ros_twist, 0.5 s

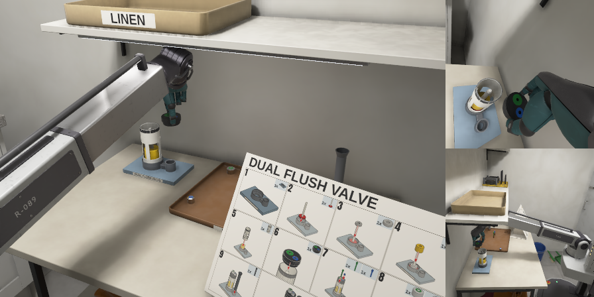R 769 362 179, 1 -1 -100, 44 90 -1, 30, tips 15 12 122, 15 81 123, 7 32 70, -8 28 65, -17 31 57. Base. Camera 119 -657 661, 57 69 -44, 76 -65 -1

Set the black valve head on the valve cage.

twist: {linear: {x: 0.000, y: 0.020, z: 0.006}, angular: {x: 0.01, y: 0.00, z: 0.14}}
gripper: {position: 0.014}
thumb: {thumb_x: 0.000, thumb_y: 0.000, thumb_z: 0.000}
index: {index_x: 0.000, index_y: 0.000, index_z: 0.000}
middle: {middle_x: 0.000, middle_y: 0.000, middle_z: 0.000}
ring: {ring_x: 0.000, ring_y: 0.000, ring_z: 0.000}
little: {little_x: 0.000, little_y: 0.000, little_z: 0.000}
cmd_vel: {linear: {x: 0.000, y: 0.000}, angular: {z: 0.000}}
